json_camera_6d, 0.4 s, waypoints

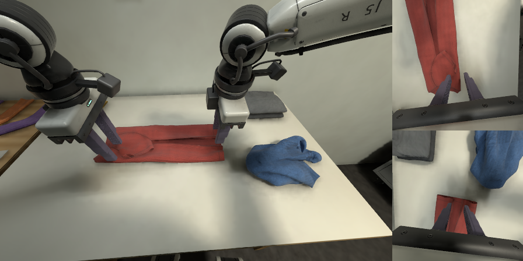R 66 7 423, -1 54 84, 6 84 -54, 38. L -216 47 375, 0 63 78, 6 78 -62, 39. Base. Head 3 46. Camera 377, 0 -70 -72
{"right": {"position": [0.066, 0.007, 0.423], "rotation": [0.998, -0.045, 0.045, 0.062, 0.842, -0.535], "gripper": 0.038}, "left": {"position": [-0.216, 0.047, 0.375], "rotation": [0.998, -0.047, 0.041, 0.063, 0.779, -0.624], "gripper": 0.039}, "base": [0.000, 0.000, 0.000], "head": [0.050, 0.798]}

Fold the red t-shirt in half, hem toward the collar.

{"right": {"position": [0.070, -0.012, 0.395], "rotation": [0.998, -0.043, 0.047, 0.062, 0.784, -0.618], "gripper": 0.041}, "left": {"position": [-0.226, 0.029, 0.355], "rotation": [0.998, -0.043, 0.045, 0.062, 0.737, -0.673], "gripper": 0.039}, "base": [0.000, 0.000, 0.000], "head": [0.049, 0.798]}
